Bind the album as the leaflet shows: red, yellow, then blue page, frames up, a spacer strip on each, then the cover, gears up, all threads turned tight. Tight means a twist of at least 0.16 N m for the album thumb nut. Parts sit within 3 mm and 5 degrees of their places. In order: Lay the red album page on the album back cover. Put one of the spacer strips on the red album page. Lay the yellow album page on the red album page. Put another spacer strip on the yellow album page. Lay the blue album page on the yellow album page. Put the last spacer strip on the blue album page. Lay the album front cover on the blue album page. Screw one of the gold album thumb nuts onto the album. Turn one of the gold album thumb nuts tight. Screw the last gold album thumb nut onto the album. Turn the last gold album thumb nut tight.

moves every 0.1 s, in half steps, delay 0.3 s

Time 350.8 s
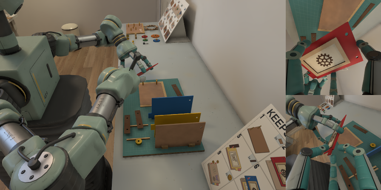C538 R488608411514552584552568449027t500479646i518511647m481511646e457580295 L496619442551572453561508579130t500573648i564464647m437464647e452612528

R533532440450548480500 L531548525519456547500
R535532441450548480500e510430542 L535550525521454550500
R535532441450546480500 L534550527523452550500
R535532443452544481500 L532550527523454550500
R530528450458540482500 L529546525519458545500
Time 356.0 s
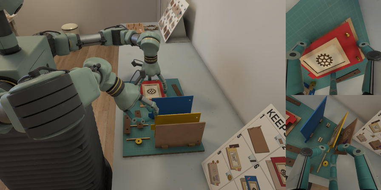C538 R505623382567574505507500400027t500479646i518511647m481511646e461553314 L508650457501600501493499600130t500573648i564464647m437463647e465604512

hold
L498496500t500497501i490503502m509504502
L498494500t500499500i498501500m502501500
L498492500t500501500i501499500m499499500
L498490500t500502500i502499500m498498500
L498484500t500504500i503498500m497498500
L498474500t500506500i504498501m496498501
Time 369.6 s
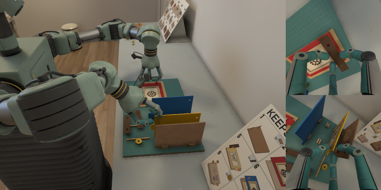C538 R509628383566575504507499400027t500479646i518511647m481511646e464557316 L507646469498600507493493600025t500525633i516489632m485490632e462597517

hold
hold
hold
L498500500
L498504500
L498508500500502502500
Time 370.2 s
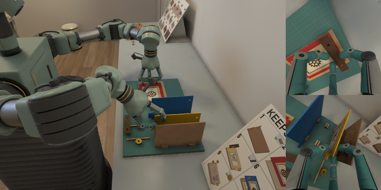C538 R511631383567574504507499400027t500479646i518511647m481511646e465559316 L507646469498600507493493600025t500525633i516489632m485490632e462597517

L498510500
L498512500
L498512500
L498510500
L498510500
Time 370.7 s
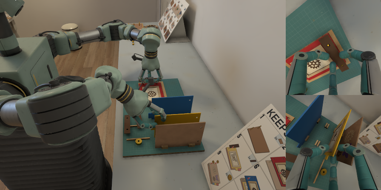C538 R511631383567574504507499400027t500479646i518511647m481511646e465559316 L507648469497600507494493600025t500525633i516489632m485490632e462599517

L496510499
L496512499
L498512500
L498512500
L498508500
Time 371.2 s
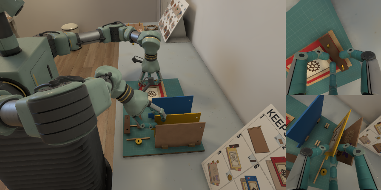C538 R511631383567574504507499400027t500479646i518511647m481511646e465559316 L507652469497600507494493600025t500525633i516489632m485490632e462601517

L498504500
hold
hold
hold
Rt500505500i496497500m504498500 L498496500t500497498i501502500m500502500
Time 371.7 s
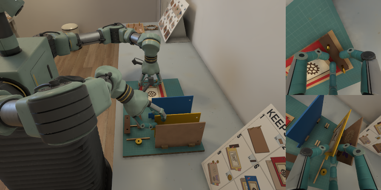C538 R511631383567574504507499400027t500479646i518511647m481511646e465559316 L507654469497600507494493600026t500525633i516489632m485490632e462602517

L498492500t500499500i500501500m500501500
Rt500505500i496497500m504498500 L498486500t500501500i501499500m499499500
Rt500505500i495498500m504497500 L498476500t500503500i503498500m497498500
Rt500504500i495498500m504497500 L498460500t500505500i504498500m496498500
Rt500505500i495498500m504497500 L498448500t500503500i506497501m493497501
Rt500505500i495497500m505498500 L498448500t500500499
Rt500499500i495497500m501500500 L498458500t500499500m495499501
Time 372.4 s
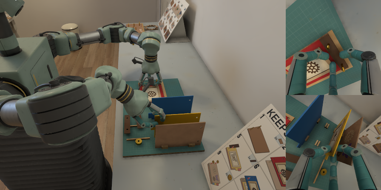C538 R511631383567574504507499400014t500486646i513507647m486508647e465559316 L507651469497600507494493600029t500527633i518488632m484489632e462600517

Ri494496499 L498474500t500499500i502500500
Rt500502499i496496499m501498499
Rt500512495i490493493m512493494
Rt500521490i481488485m521487486
Rt500525485i475483477m526484479
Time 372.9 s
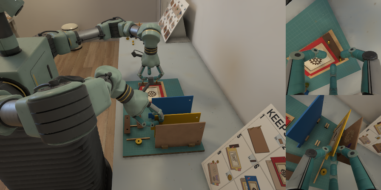C538 R511631383567574504507499400008t500486647i507505648m489507647e465559316 L507642469497600507494493600038t500528633i523486632m477487633e462594517

Ri476483479m523484482
Ri477483479m522484482
R498494500t500522486 L496496499498500498500t500503500i503498500m496498500
R498484500m521484482 L491488495497506491500t500507505i511494510m489493509
R498472500 L484476485492514485500t500515512i514492512m487492512
R498458502 L474458474488526474500t500524512i520488511m481488511
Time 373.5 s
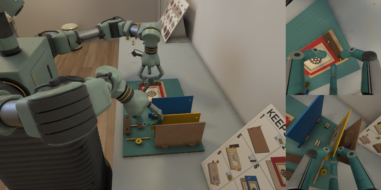C538 R511631383567574504507499400001t500489646i505505646m494505645e465559316 L507642469497600507494493600039t500528633i524486632m476487633e462595517

R496444501 L465444466483534465500t500529508i520488505m480488505
R496424499i478482479 L454428457477544454500t500528503i522487503m477487503
R496404499 L447416450472552445500t500527500i526485501m474485501
R495384505504498501500e457448490 L444410445468558441500i518489500
R490372513508492503500e454452485 L445412445470558441500i510494499
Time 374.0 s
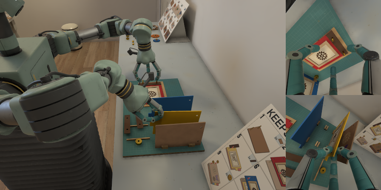C538 R511623383567575504507499400001t500489646i505505646m494505645e461554315 L503635464516599498511501599098t500559647i548472646m452472646e457595524

R479376531521480509500e458472471 L453422450473552447500t500503500
R466390552532468517500i479481480m520483482e473500464 L460434458476542456500t500502500e477538521
R455420568541456522500 L471452467482532469500t500501500
R450450577547450523500 L479466477487522478500
R447488581551448524500 L490480486494514487500
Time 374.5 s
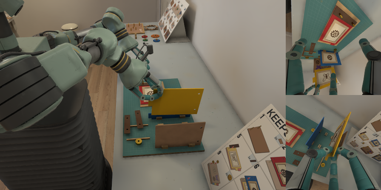C538 R509598387563576515514507401001t500489646i505505646m494505645e452545310 L492616451548580464553507585142t500581647i571459646m429459647e449601533

R447518581553448524500
R450552579551450524500
R453576574547454521500
R458586563540462518500
R466584550532468515500t500523485m519483483
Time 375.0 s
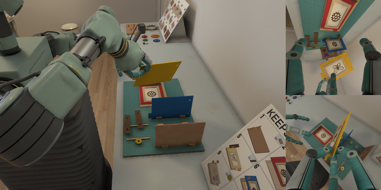C538 R497591406534571561543546422001t500489646i505505646m494505645e457562303 L489610447552570452564504576142t500582647i571459646m429459647e447604534

R474566537525476512500
R482546526517484507500i480481481e517560507
R488524514510492503500e508532501
Re504512503
hold
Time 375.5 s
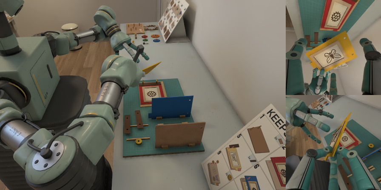C538 R489608418507555583553569450001t500489646i505505646m494505645e464584303 L489610447552570452564505576142t500582647i571459646m429459647e447604534

hold
Rt501524485m518483484
hold
hold
hold
hold
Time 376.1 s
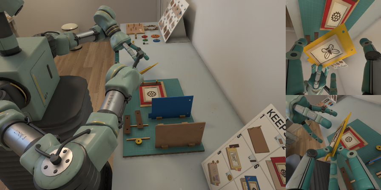C538 R488610420505553585553571453001t500489646i505505646m494505645e465585303 L489610447552570452564505576142t500582647i571459646m429459647e448604534

Ri481480482
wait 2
Rt501524485m517483485 L505506495498500502500
L512516488498502502500
L519528481498502502500
L524532477
L522528477
L515524480
L508514489
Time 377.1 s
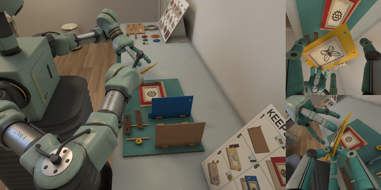C538 R488610420505553585553571453001t500489646i505505646m494505645e465585303 L493614444551570450565506576142t500582647i571459646m429459647e449608532

hold
Rt501525484i482480482m516483485
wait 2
Lt500495500i495503500m504503500
Rt501525484m515483486
Lt500495500i496503500
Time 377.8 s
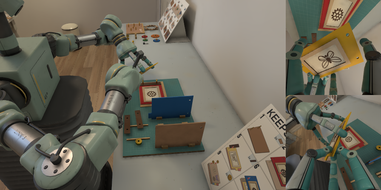C538 R488610420505553585553571453001t500489646i505505646m494505645e465585303 L495618442551570450565506576141t500579647i568461647m432461647e451611530

Lt500496500i496503500m503502500
Rt501525484i483479483 Li496503500m504502500
Lt500497500i496502500
Lt500500501i497501501m502501501
Lt500496501i493504502m507504502
Rt501525484m514483487 Lt500492502i488507503m512507503
Lt500491502i487507503m513507503
hold
Li487505502
Lm512505503
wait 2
Rt500514493i490491493m508492495
Rt500499500i499500500m501500500
Rt500498500i501501500m499501500
